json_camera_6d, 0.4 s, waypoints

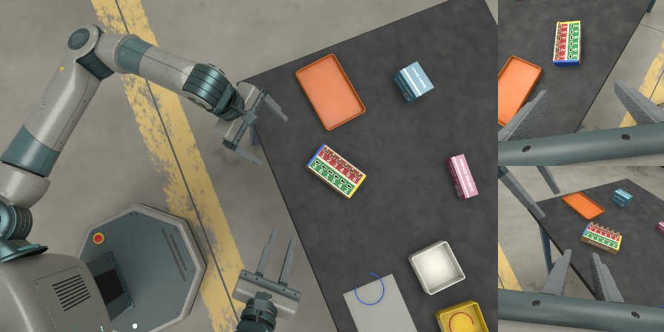R 78 169 832, 31 -67 67, 93 35 -8, 35. L 51 -68 907, 52 34 78, -49 87 -5, 117. Camera 1038, 0 -11 -99
{"right": {"position": [0.078, 0.169, 0.832], "rotation": [0.186, -0.653, -0.734, 0.932, 0.353, -0.077], "gripper": 0.035}, "left": {"position": [0.051, -0.068, 0.907], "rotation": [0.699, 0.358, -0.619, -0.490, 0.870, -0.049], "gripper": 0.117}}

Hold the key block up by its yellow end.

{"right": {"position": [0.089, 0.116, 0.889], "rotation": [0.225, -0.630, -0.743, 0.925, 0.378, -0.040], "gripper": 0.023}, "left": {"position": [0.210, 0.000, 0.932], "rotation": [0.722, 0.471, -0.507, -0.581, 0.811, -0.074], "gripper": 0.117}}
